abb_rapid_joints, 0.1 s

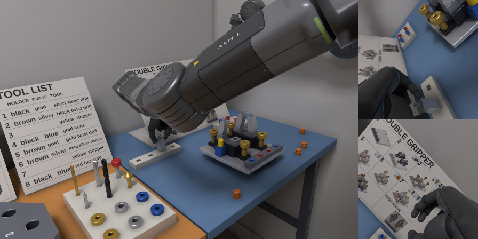R joints 66 3 -42 57 36 -73 8, 654 -16 252, 0 0 -100, 90 43 0, 20, tips 15 29 124, 24 64 126, 6 65 125, -10 41 66, -21 39 59. L joints 48 32 -38 49 83 -69 -87, 578 289 64, 17 4 -98, -22 98 0, 15, tips 15 -25 124, 16 -68 126, 6 -43 74, -10 -40 66, -21 -39 60. Torso joints 397. Base. Camera -157 584 425, 84 -42 -36, -46 -89 -4
T_ROB_R: MoveAbsJ [66.1,3.1,-41.6,57.3,35.9,-73.2,8.4], vmax, fine, tool0;
T_ROB_R: g_MoveTo 20.5;
T_ROB_R: Set_thumb [14.7,28.9,123.9];
T_ROB_R: Set_index [23.7,64.1,125.6];
T_ROB_R: Set_middle [6.2,64.7,125.0];
T_ROB_R: Set_ring [-9.5,40.5,65.9];
T_ROB_R: Set_little [-21.4,39.2,59.5];
T_ROB_L: MoveAbsJ [48.2,31.7,-37.5,49.1,82.9,-68.8,-86.6], vmax, fine, tool0;
T_ROB_L: g_MoveTo 15.4;
T_ROB_L: Set_thumb [14.9,-25.1,124.3];
T_ROB_L: Set_index [15.6,-67.8,125.8];
T_ROB_L: Set_middle [6.5,-43.2,74.5];
T_ROB_L: Set_ring [-10.0,-40.1,65.9];
T_ROB_L: Set_little [-21.1,-39.4,59.7];
Set_torso [396.5];
Set_base [0.0,0.0,0.0];

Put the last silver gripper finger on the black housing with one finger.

T_ROB_R: g_MoveTo 20.6;
T_ROB_R: Set_thumb [14.6,29.0,123.6];
T_ROB_R: Set_middle [6.2,64.1,125.0];
T_ROB_R: Set_ring [-9.6,40.6,65.2];
T_ROB_R: Set_little [-21.2,39.2,59.5];
T_ROB_L: MoveAbsJ [48.2,31.3,-37.5,48.2,82.9,-68.5,-87.4], vmax, fine, tool0;
T_ROB_L: g_MoveTo 15.3;
T_ROB_L: Set_thumb [15.0,-25.0,124.3];
T_ROB_L: Set_index [15.5,-67.9,125.8];
T_ROB_L: Set_middle [6.4,-43.3,73.8];
T_ROB_L: Set_ring [-10.0,-40.1,65.8];
T_ROB_L: Set_little [-20.8,-39.4,59.8];
